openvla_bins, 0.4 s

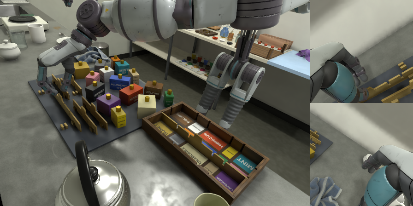R -358 -499 974, -10 82 56, -76 30 -57, 119, tips 21 -14 152, 30 130 154, 6 130 155. L -319 -51 648, -17 85 51, 75 -22 63, 14, tips 21 -41 153, 33 -75 155, 9 -75 155. Base. Camera 1339, 10 -82 -56

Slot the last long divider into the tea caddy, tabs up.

128 128 128 128 128 128 255 128 128 128 128 128 128 128 128 128 127 139 136 128 128 128 28 128 128 128 128 128 128 128 128 128 128 128 128
